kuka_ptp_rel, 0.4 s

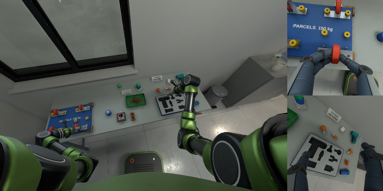R joints 14 13 100 26 -108 33, 620 -295 270, 63 -7 -78, 53 -70 48, 126, tips 0 -75 146, 12 74 147, -12 74 147. L joints 63 5 82 45 -105 29, 389 532 114, 49 8 -87, 15 -99 0, 14, tips 0 17 144, 12 -15 146, -12 -15 146. Torso joints 796. Base. Camera 103 -3 988, 54 -4 -84, -6 -100 0

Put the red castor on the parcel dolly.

R: PTP_REL {A1 -0.02, A2 0.04, A3 -0.07, A4 -0.01, A5 0.02, A6 0.00}
L: PTP_REL {A1 -1.76, A2 1.55, A3 -2.80, A4 0.26, A5 2.40, A6 0.77}
L: GRIP(0.3)
